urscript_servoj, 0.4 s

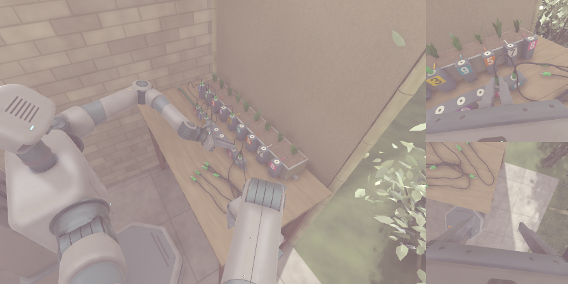R joints -4 116 16 123 -62 85 -144, 407 -446 260, 0 0 -100, 0 -100 0, 128. L joints 82 27 -97 111 -156 61 79, 718 -11 82, 75 -34 -57, -42 -91 0, 12. Torso joints 628. Base. Camera 219 -554 885, 40 56 -73, 81 -59 -1
servoj([-0.0685, 2.0230, 0.2719, 2.1501, -1.0893, 1.4769, -2.5076]) # right
rq_move(0) # right
servoj([1.4266, 0.4767, -1.6990, 1.9399, -2.7149, 1.0728, 1.3741]) # left
rq_move(231) # left
set_torso([0.628])
set_base([0.000, 0.000, 0.0000])

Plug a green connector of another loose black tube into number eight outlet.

servoj([-0.0809, 2.0197, 0.2683, 2.1537, -1.1006, 1.4656, -2.5051]) # right
servoj([1.4294, 0.5114, -1.7506, 1.8830, -2.6551, 0.8757, 1.2554]) # left
rq_move(255) # left
set_torso([0.634])
set_base([0.000, 0.000, 0.0001])
